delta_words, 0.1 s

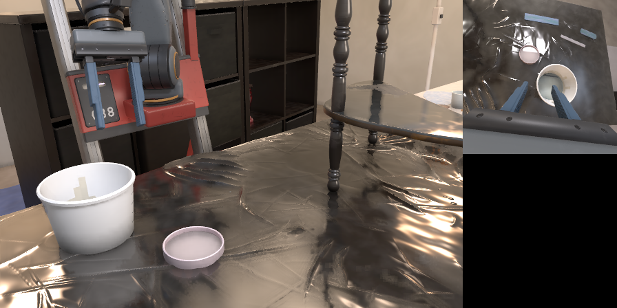R -212 216 729, 13 90 -42, -86 -11 -50, 63. Camera 412, -1 37 93, 100 4 0

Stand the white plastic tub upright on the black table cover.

R left 1 up 4 away 1 tipaway 0
